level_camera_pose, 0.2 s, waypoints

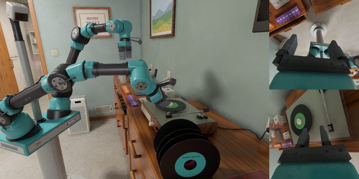R 139 282 702, 62 68 38, 10 41 -91, 34. L -63 91 1044, 0 100 0, -34 0 -94, 94. Camera 461, -1 30 96, 100 3 0
R535570425562568538510541409034 L484523511500600500466500406094

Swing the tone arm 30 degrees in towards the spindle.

R535571423562573530514527405034
